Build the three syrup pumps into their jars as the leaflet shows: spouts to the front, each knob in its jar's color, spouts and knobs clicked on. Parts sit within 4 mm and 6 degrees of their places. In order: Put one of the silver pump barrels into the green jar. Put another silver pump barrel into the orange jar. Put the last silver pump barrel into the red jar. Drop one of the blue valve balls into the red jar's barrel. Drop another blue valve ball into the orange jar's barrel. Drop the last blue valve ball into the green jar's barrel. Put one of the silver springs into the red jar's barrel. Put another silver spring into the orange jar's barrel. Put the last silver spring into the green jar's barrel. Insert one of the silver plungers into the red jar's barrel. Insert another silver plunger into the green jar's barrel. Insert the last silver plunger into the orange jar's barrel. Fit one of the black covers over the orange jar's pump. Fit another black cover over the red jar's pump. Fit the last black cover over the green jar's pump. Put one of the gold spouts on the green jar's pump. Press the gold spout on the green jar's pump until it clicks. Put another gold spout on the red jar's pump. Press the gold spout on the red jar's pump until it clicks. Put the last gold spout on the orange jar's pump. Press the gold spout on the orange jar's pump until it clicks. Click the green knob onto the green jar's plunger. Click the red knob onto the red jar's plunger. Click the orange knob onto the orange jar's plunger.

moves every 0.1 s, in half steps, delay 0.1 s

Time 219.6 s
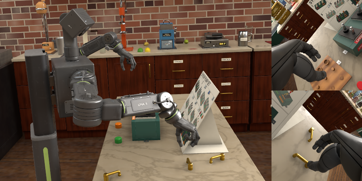C514 R542643571499600501600501505030t513518604i520560605m505560605r492534556l482533550e456591529 L483603758500600500404500527033t512483605i520438605m505438605r492466555l482467550e396591781

R508524468
hold
hold
hold
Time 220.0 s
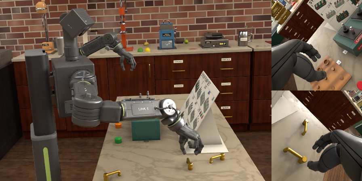C514 R544647565499600500600501500030t513518604i520560605m505560605r492534556l482533550e456591529 L483603758500600500404500527033t512483605i520438605m505438605r492466555l482467550e396591781

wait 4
R499498501
hold
hold
hold
R497516500501500499500
R497532500
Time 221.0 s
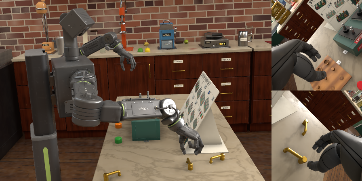C514 R544647565499600500600501500030t513518604i520560605m505560605r492534556l482533550e456590529 L483603758500600500404500527033t512483605i520438605m505438605r492466555l482467550e396591781

R497552500500498497500
R500560500
R499560499
R497548500
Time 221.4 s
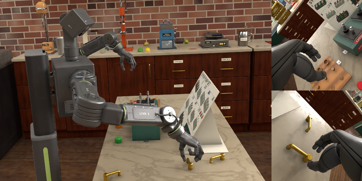C514 R544656565500600500600500500030t513518604i520560605m505560605r492534556l482533550e457591529 L483603758500600500404500527033t512483605i520438605m505438605r492466555l482467550e396591781

R497530500
hold
hold
hold
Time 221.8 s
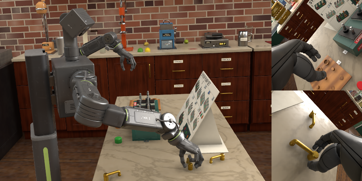C514 R544661565500600500600500500030t513518604i520560605m505560605r492534556l482533550e459591530 L483603758500600500404500527033t512483605i520438605m505438605r492466555l482467550e396591781

hold
Rt500505500i500495500m500496500
hold
Ri500495500m500496500
Rt500504500i500495500m500496500
Rt500504500i500495500m500496500
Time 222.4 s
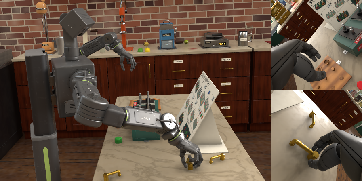C514 R544661565500600500600500500021t513522604i520556605m505557605r492534556l482533550e459591530 L483603758500600500404500527033t512483605i520438605m505438605r492466555l482467550e396591781

Ri500495500m500496500
Rt500504500i500495500m500496500
Rt500499500i500500499m500496500
Rm500496501
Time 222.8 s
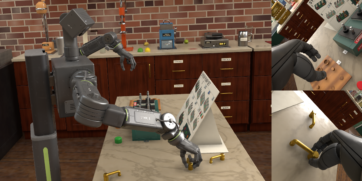C514 R544661565500600500600500500014t513525605i520551606m505552605r492534556l482533550e459591530 L483603758500600500404500527033t512483605i520438605m505438605r492466555l482467550e396591781

Rt500503499i499497499m500501500
Rt501509498i499495500m500499499r500500499l500500499
Rt501512497i499494499m500498498r500500497l500500498
Rt501510498l501500498
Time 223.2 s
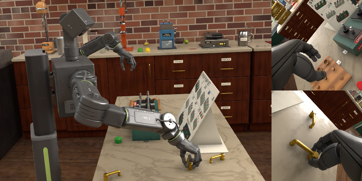C514 R544661565500600500600500500013t513526604i520551606m505551605r492534555l482533549e459591530 L483603758500600500404500527033t512483605i520438605m505438605r492466555l482467550e396591781

Ri499494498l501500498
Rm500497499r500500498l501501498
Rr500500498
hold
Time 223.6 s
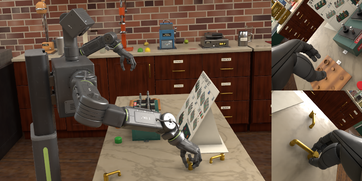C514 R544661565500600500600500500012t513526605i520550605m505550605r492534552l483534546e459591530 L483603758500600500404500527033t512483605i520438605m505438605r492466555l482467550e396591781

Rr500500498l500500498
R497496500
R497478503
R494458508501496499500r500501498l500501499
R484440535500488500500
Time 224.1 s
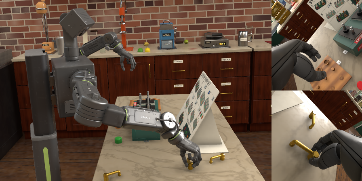C514 R544659565500600500600500501012t513526605i520550606m505550605r492533550l482533545e459591530 L483603758500600500404500527033t512483605i520438605m505438605r492466555l482467550e396591781

R473432567500476500500e484504498
R461434595500466500500
R457440611500460500500t501510497i499493498r500501499l500501499
R454446619501456501500t501511497m500496498
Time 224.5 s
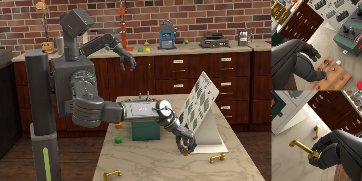C514 R540649576501600500599499514012t513526605i520550606m505550605r492534549l482534544e457591529 L483603758500600500404500527033t512483605i520438605m505438605r492466555l482467550e396591781

R451448622501456501500t501512496i499492497r500501499
R450448624501454501500
R450448624500454500500t502512496r500501499
R450448624500454500500
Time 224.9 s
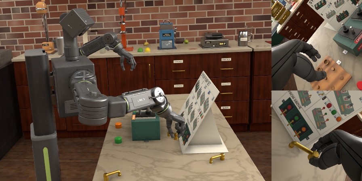C514 R533640596500600500592500538011t512526604i521549605m506550605r492535548l482535543e461590530 L483603758500600500404500527033t512483605i520438605m505438605r492466555l482467550e396591781

R450448624501456501500
R451448622501456501500
R450448624501456501500
R451448622501454501500e595474550
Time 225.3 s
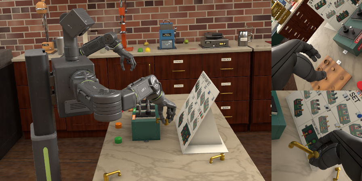C514 R525632616500600500580500560011t512526604i521550605m506550605r492536547l482535543e472589533 L483603758500600500404500527033t512483605i520438605m505438605r492466555l482467550e396591781

R452448624503454500500e598466558
R451448622503454500500
R450448624500456500500
R450448624500456500500
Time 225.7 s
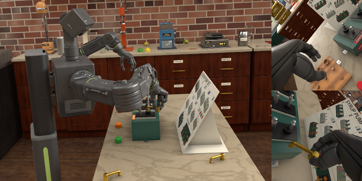C514 R517623637500600500562500578011t512526604i521550605m506550605r492536547l482535543e488584542 L483603758500600500404500527033t512483605i520438605m505438605r492466555l482467550e396591781

R450448624500456500500
R450448624501456501500
R450448624503456500500e571454614
R450448624503454500500t503512496i498492497e561454619
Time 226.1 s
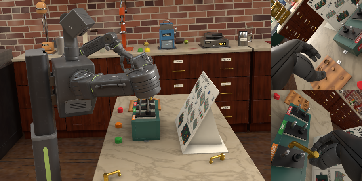C514 R509614660500600499538500592011t512526604i521550605m506550605r492536547l482535543e507575563 L483603758500600500404500527033t512483605i520438605m505438605r492466555l482467550e396591781

R451450622503456500500
R451460619501456501500
R456476610501460501500
R467514579501470501500
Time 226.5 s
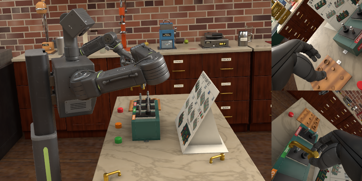C514 R502607677500600499517501599011t513526604i521550605m506550605r492536547l482535543e514570579 L483603758500600500404500527033t512483605i520438605m505438605r492466555l482467550e396591781

R481548546
R493566518e512530519
R497560503503498500500
R499540499
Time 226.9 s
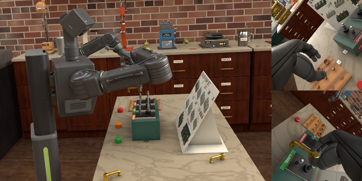C514 R499614686500600500507500600011t513526604i521550605m506550605r492536547l482535543e517572590 L483603758500600500404500527033t512483605i520438605m505438605r492466555l482467550e396591781

Rt503510498m499497499
Rt503508498i498494498m499498499
hold
Rt502509498
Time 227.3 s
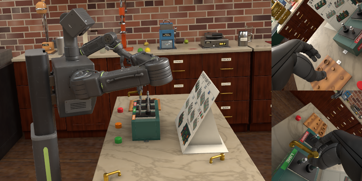C514 R499618686500600500506500600012t514526605i520550605m505550605r492536547l482535543e518574590 L483603758501600500404501527033t512483605i520438605m505438605r492466555l482467550e396591781

R497498497m500499500
R497500497
R497506497
R497510497499498501500
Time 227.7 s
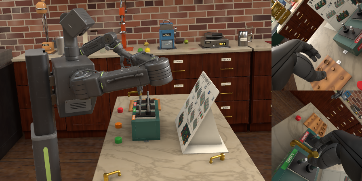C514 R499618686500600500506500600012t514526605i520550605m505550605r492536547l482535543e518574590 L483603758500600500404500527033t512483605i520438605m505438605r492466555l482467550e396591781

R496514496
R496514496500498503500t500508498i499493498
R496514496500498503500
R497512497
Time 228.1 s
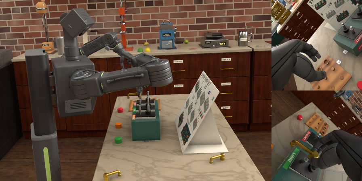C514 R499620686499600500505500600012t513526605i520550606m505550605r492536547l482535543e518575590 L483603758500600500404500527033t512483605i520438605m505438605r492466555l482467550e396591781

R497512497
R499514499
R500514497
R500514497
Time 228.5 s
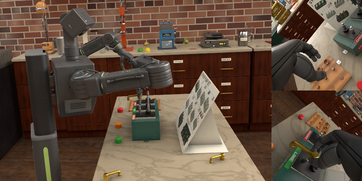C514 R498623686498600500505501600012t513526605i520550606m505550605r492536547l482535543e518577590 L483603758501600500404500527033t512483605i520438605m505438605r492466555l482467550e396591781

R499514496
R497510497
hold
hold
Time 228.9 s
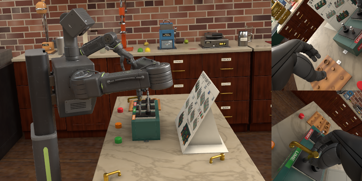C514 R498625685498600500505501600012t512526605i520550606m505550605r492536547l482535543e519579590 L483603758501600500404500527033t512483605i520438605m505438605r492466555l482467550e396591781

hold
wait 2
R499500496
hold
hold
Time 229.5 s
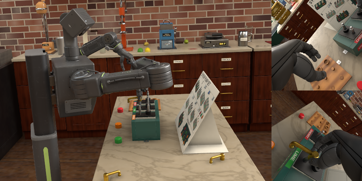C514 R498625685498600500505501600012t512526605i520550606m505550605r492536547l482535543e519579590 L483603758501600500404500527033t512483605i520438605m505438605r492466555l482467550e396591781

R499498496
hold
hold
R499500496500506500500
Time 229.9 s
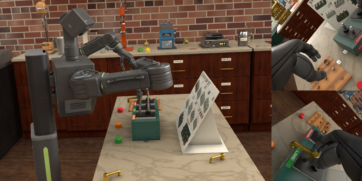C514 R498625685498600500505501600012t512526605i520550606m505551605r492536547l482535543e519579590 L483603758501600500404500527033t512483605i520438605m505438605r492466555l482467550e396591781

R497498497500510500500
R497498497500510500500
hold
hold
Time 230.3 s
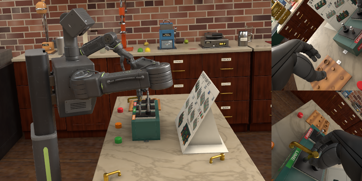C514 R498625685498600500509501600012t512526605i520550606m505551605r492536547l482535543e519578590 L483603758500600500404500527033t512483605i520438605m505438605r492466555l482467550e396591781

hold
hold
Rt501504499i499497499m500499500
Rt501500500i500499500m500499500
Rt500499500i500501500m500501500
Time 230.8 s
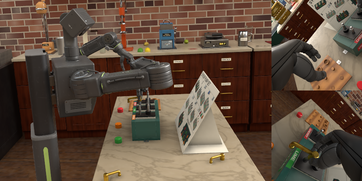C514 R498625685498600500510501600012t512526605i520550606m505551605r492536547l482535543e519578590 L483603758500600500404500527033t512483605i520438605m505438605r492466555l482467550e396591781

Rt500498500i500502500m500502500
Rt500498500i500502500m500503500
Rt500497500i500503500m500503500
R500500497t500495500i500507500m500506500r500498502l500498502
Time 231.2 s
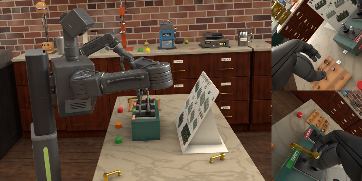C514 R498625685498600500510501600018t512523605i520553606m505554605r492536547l482535543e519578590 L483603758501600500404501527033t512483605i520438605m505438605r492466555l482467550e396591781

Rt500497500r500497503l500499502
Rr500499505l500498504
Rr500500504l500500503
Rr500500503l500500502
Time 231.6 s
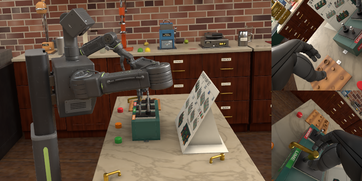C514 R498625685498600500510501600026t512520605i520559606m505558605r492534551l482533546e519578590 L483603758500600500404500527033t512483605i520438605m505438605r492466555l482467550e396591781

Rr500499502l500500501
Rt501500500r500500503l501499503
hold
Rl500500501
Rl500500501
hold
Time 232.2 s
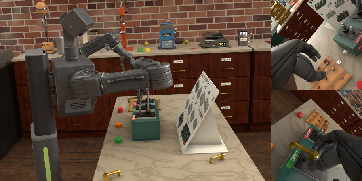C514 R498625685498600500510501600027t513520605i520559606m505559605r492534556l482533550e519578590 L483603758501600500404500527033t512483605i520438605m505438605r492466555l482467550e396591781

hold
R497484497501500499500
R499470499
R498462507501500496500
R501468518
R502478528
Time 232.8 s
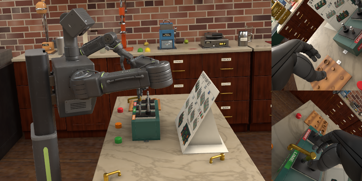C514 R498622685499600500510500600027t513520605i520559606m505559605r492534556l482533550e518577590 L483603758500600500404500527033t512483605i520438605m505438605r492466555l482467550e396591781

R502490531
R500498523
hold
R499500501
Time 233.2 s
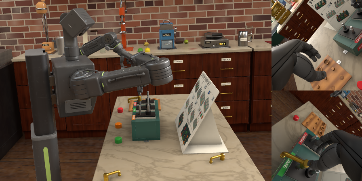C514 R499619691500600500510500600027t513520605i520559606m505559605r492534556l482533550e519575595 L483603758500600500404500527033t512483605i520438605m505438605r492466555l482467550e396591781

hold
hold
hold
R500504497
R501508499e500500500
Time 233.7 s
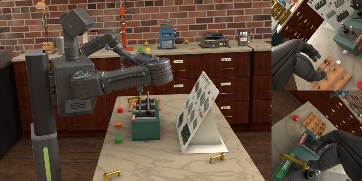C514 R499619691500600500510500600027t513520605i520559606m505559605r492534556l482533550e519575595 L483603758501600500404500527033t512483605i520438605m505438605r492466555l482467550e396591781

R503512497
R503514497
R503514497
R501516499
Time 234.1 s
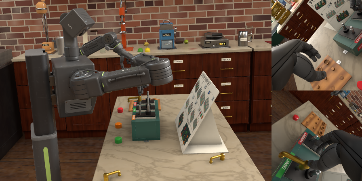C514 R500621691500600500510500600026t512520605i520559606m505559605r492534556l482533550e519575595 L483603758501600500404501527033t512483605i520438605m505438605r492466555l482467550e396591781

R501518499
Rt500499500
hold
hold
R500514497t499499501
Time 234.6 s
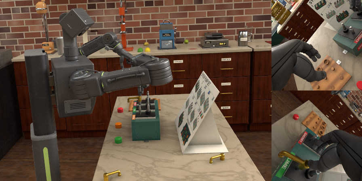C514 R500621691500600500510500600026t513520604i520559606m505559605r492534556l482533550e519576596 L483603758501600500404501527033t512483605i520438605m505438605r492466555l482467550e396591781

hold
R500508497
R500498497
R500488497
R500480497
R497476497
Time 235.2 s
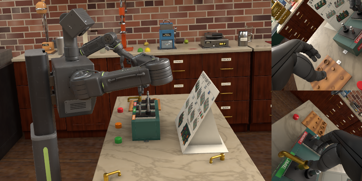C514 R500621691500600499510501600027t513520605i520559606m505559605r492534556l482533550e519576596 L483603758500600500404500527033t512483605i520438605m505438605r492466555l482467550e396591781

hold
hold
hold
hold
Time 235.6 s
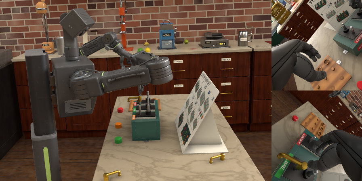C514 R500618691500600500510500600027t512519605i520559606m505559605r492534556l482533550e519574595 L483603758501600500404501527033t512483605i520438605m505438605r492466555l482467550e396591781

R502480490t500499500i500501500m501502500
R506466477
R518466444
R531480411e479502406
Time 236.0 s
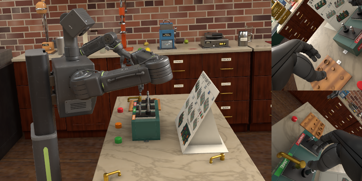C514 R501615689500600500510500600029t512519605i520560606m506560605r492534556l482533550e518573594 L483603758500600500404500527033t512483605i520438605m505438605r492466555l482467550e396591781

R542502385e468518378
R546516372e457528369
R548526368
R546528366
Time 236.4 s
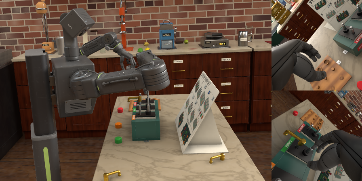C514 R507615671500600501510499599029t512519605i520560606m506561605r492534556l482533550e514575576 L483603758501600500404501527033t512483605i520438605m505438605r492466555l482467550e396591781

R546530366
R546530366
R549530367497500500500
R549530367
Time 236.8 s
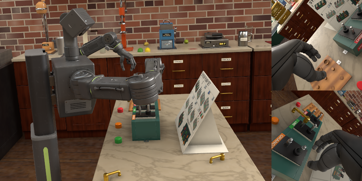C514 R515620650500600501510499600029t512519605i520560606m506561605r492534556l482533550e502582555 L483603758501600500404501527033t512483605i520438605m505438605r492466555l482467550e396591781

R548530368
R546530366
R546530366
R546530366
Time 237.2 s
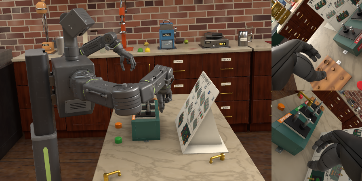C514 R523625628500600501510499600029t512519605i520560606m506561605r492534556l482533550e488587542 L483603758501600500404501527033t512483605i520438605m505438605r492466555l482467550e396591781

R548530368
R549530367
R549530367
R552530369
